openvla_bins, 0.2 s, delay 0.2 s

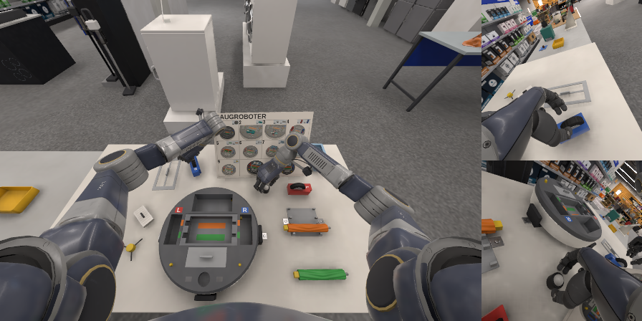R 112 115 707, 0 61 79, -87 39 -30, 37, tips 15 21 124, 24 73 125, 6 73 125, -10 40 66, -22 39 59. L -227 -23 735, -10 40 91, 92 -30 24, 32, tips 15 -23 125, 24 -70 125, 7 -70 125, -10 -40 66, -22 -39 60. Base. Head 0 52. Camera 665, 0 -61 -79

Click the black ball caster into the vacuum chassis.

128 128 128 128 128 128 69 128 131 128 128 127 128 128 126 128 128 128 128 128 128 128 128 128 128 128 128 128 85 128 128 128 128 128 128 128 128 128 128 128 128 128 128 128 128 128 128 128 128
